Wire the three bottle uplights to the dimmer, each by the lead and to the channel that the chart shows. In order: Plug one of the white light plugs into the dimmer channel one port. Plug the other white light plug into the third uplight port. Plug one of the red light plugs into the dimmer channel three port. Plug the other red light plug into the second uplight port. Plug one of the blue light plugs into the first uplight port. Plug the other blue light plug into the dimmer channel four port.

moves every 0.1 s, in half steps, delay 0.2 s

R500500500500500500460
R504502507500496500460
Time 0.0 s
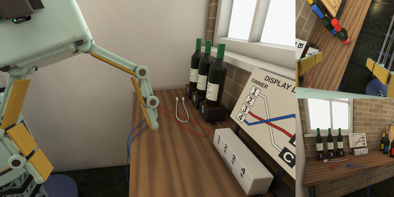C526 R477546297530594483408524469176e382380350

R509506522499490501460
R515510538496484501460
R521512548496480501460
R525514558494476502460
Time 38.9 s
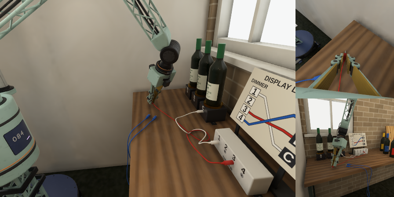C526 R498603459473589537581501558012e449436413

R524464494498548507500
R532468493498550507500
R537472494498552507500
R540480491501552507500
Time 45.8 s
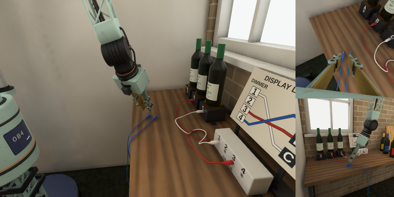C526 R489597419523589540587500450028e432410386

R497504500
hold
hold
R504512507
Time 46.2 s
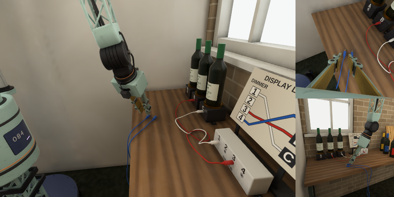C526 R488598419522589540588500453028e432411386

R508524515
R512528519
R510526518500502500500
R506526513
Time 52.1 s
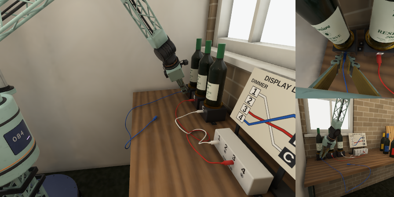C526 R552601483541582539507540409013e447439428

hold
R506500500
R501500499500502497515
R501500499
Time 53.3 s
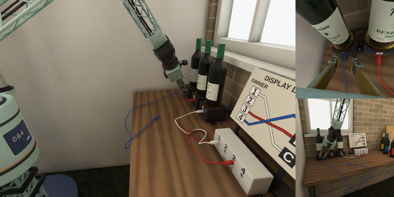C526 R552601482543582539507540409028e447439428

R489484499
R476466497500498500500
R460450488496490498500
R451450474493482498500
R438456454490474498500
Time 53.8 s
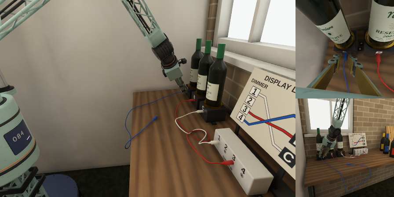C526 R549596482543582539509539409028e443432427

R432468435487468498500
R432482424487466498500
R436494415487466501500
R437504411487466501500
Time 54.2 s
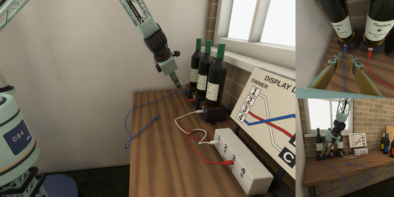C526 R536587471539583540528531409028e436420418

R437508411486466499500
R439508413487466498500
R440506411487466498500
R440508409486466496500
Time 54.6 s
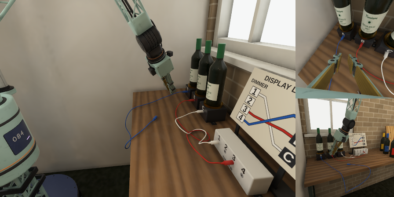C526 R523587452532586541551521416028e434414406

R440510411488468495500
R439514413489466494500
R440520414489466496500
R446526425489470496500
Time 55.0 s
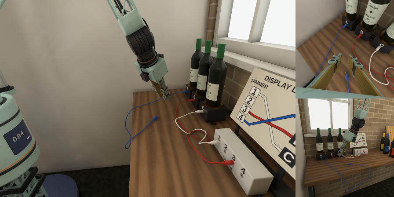C526 R511588433527587541571510430028e431410393

R456532438492474497500
R465536454495478497500
R475536466496484498500
R483528481496490498500
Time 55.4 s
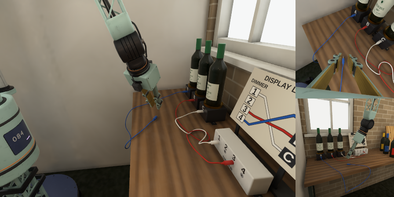C526 R501593418524588541584502446028e433411383

R489518488496492498500
hold
hold
hold
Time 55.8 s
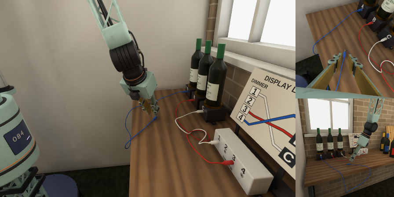C526 R497598414522588541588499453028e435414381

R504512507
R508524515
R510530520499502501500
R510526518
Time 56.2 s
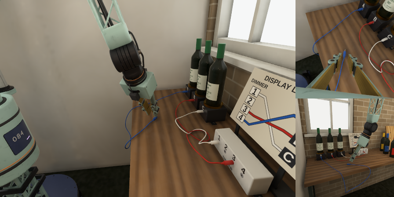C526 R498600415522589541588500453028e437416382

R508524512
R505526509
R502520506
R503514503
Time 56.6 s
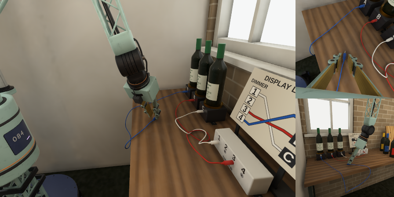C526 R500606418521589540588500453028e441421385

R500508500
R500504500
hold
hold
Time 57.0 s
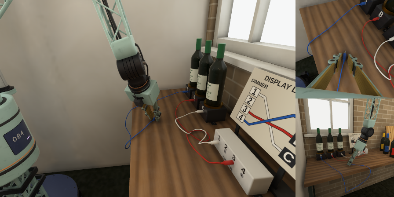C526 R500609419522589540588500453028e442422385

hold
R500500500500500500472
hold
hold
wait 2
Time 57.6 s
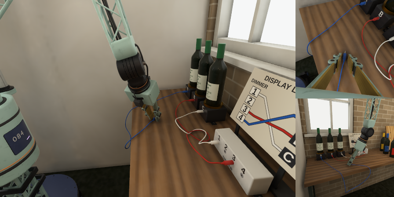C526 R500609419522589540588500452024e442422385

hold
hold
hold
R502482496
R505462490500502500500
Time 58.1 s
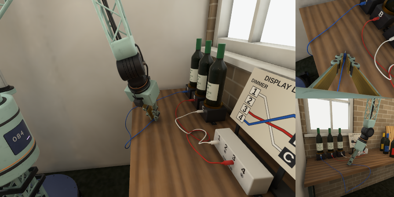C526 R500609419522589540588500452012e442422385

R510444478500510500500
R518438466500518500500
R525444443501522501500
R534456424501524501500
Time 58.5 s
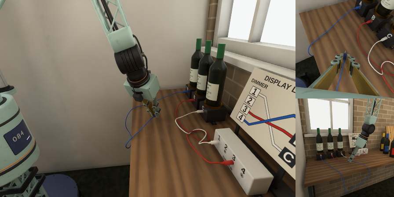C526 R502598414525589538584500446012e435414383

R543474413500526500500
R544486411500526500500
R542496409499526499500
R544500408497526500500
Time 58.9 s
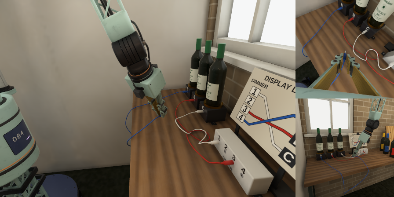C526 R511591396531589534572501431012e431411373

R544502408497528500500
R544502408497528500500
R544500408497528500500
R544500408496528498500
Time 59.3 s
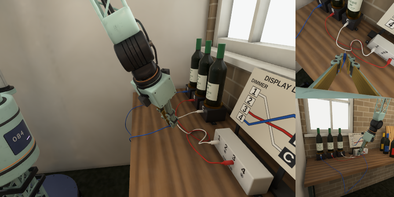C526 R520592376536589528558503418012e432414364

R544502408497528497500
R542500406497528497500
R544500408497526497500
R547502408496528498500
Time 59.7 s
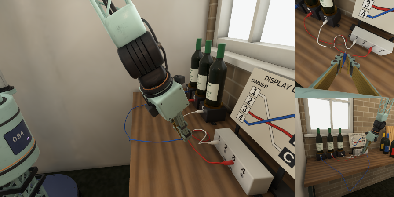C526 R529592356540589520540503409012e433417355

R549508411497528497500
R552512417497528497500
R554518428497524497500
R552522444497522497500
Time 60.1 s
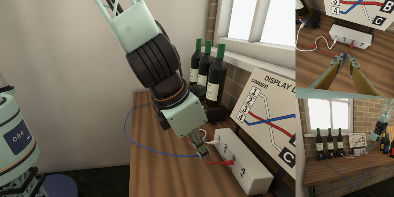C526 R539594336543589512521503402012e436423347

R546524462497518497500
R537524478497514497500
R528518489
R517512495
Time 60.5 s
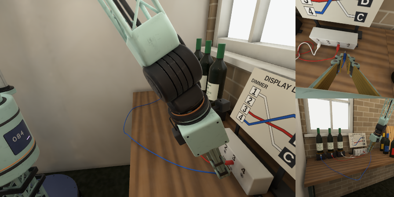C526 R548599327544589507509503400012e441431344

R510506499
hold
hold
hold
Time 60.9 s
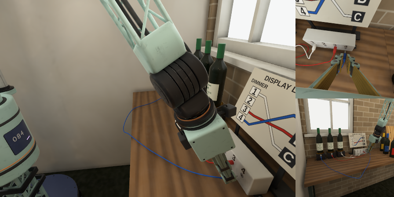C526 R551601326545589505508502400012e443433344

R507498502
R513498502499500501500
R515500502
R515502502
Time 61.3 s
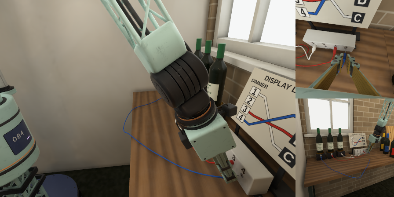C526 R552600326545589505508502400012e443433345

R517500501
R517498501
R517498501
R518498503
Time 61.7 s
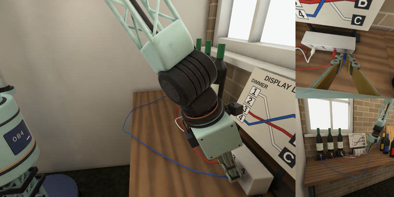C526 R555601326544590505508502400012e445435346

R517498501
R518498503
R517498501
hold
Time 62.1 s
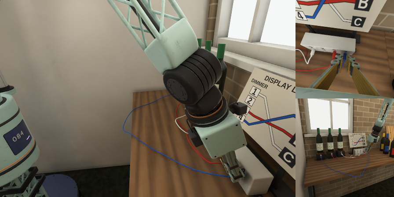C526 R557600327544590505508502400012e445436346

hold
R504498502
R500500500500500500515
hold
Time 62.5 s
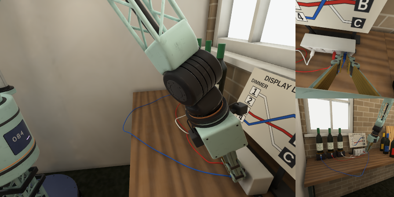C526 R557600327544590505508501400012e445436346

hold
hold
hold
hold
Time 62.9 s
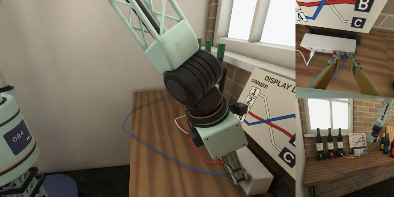C526 R557601327545589505508502400028e445436346

hold
R492480499
R482460500
R471438510500496497500
R465432521501490499500
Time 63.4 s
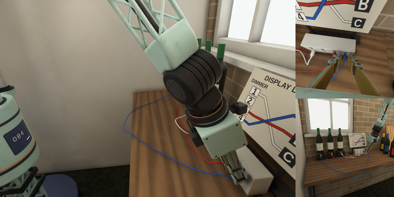C526 R556598327545589505508501400028e443432346

R457428538500486500500
R451430557500484500500
R452440575501484501500
R451446583500484503500
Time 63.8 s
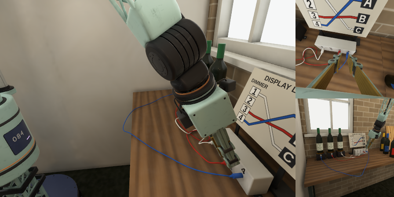C526 R548583333547588508515501401028e433417351

R454454589500482503500
R453456592501482501500
R455458591503482503500
R455460591503482503500
